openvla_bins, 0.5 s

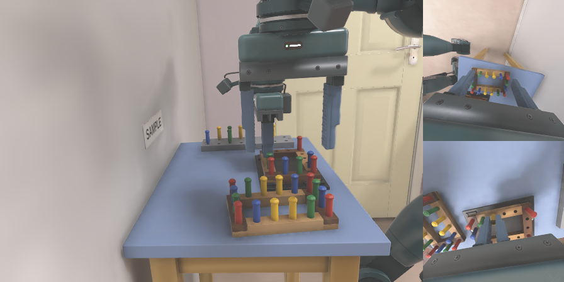R 115 18 630, 7 96 28, 7 -29 95, 11. L 92 -2 365, 7 96 28, -99 4 9, 80. Base. Camera 1001, -7 -96 -29

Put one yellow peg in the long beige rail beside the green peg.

127 123 125 127 129 129 61 128 128 128 128 128 128 186 128 128 128
